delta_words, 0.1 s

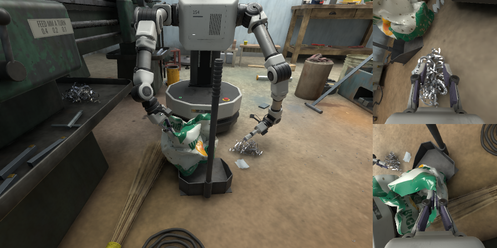R -61 448 661, 50 86 -3, -60 32 -73, 1. L 385 668 938, -80 49 -33, 15 71 69, 38. Camera 733, 0 52 86, 100 0 0

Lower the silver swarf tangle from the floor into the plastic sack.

R right 0 tipaway 0 close 1 L left 1 down 5 tipaway 1 tipright 1 close 7
